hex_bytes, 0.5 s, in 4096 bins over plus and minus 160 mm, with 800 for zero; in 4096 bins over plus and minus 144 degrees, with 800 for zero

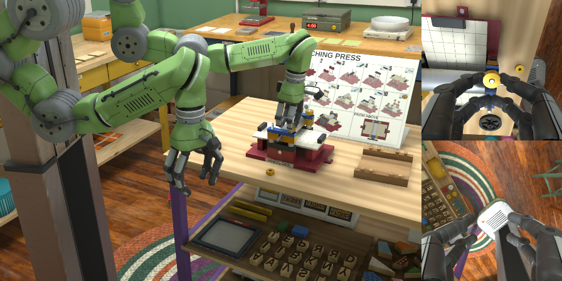R -55 518 873, 0 100 0, -81 0 -59, 48, tips 18 -32 146, 18 32 147, -18 32 146, -18 -32 147. L 210 581 1293, -11 99 6, -48 0 -88, 18, tips 18 17 146, 18 -17 146, -18 -6 142, -18 5 142. Base. Camera 715, -2 43 90, 100 4 0

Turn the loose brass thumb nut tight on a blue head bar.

8008008008008008009E680080080080080080080080080080080080080983D8067E7801721D208039378887F363E8DC800704884800906885800800800
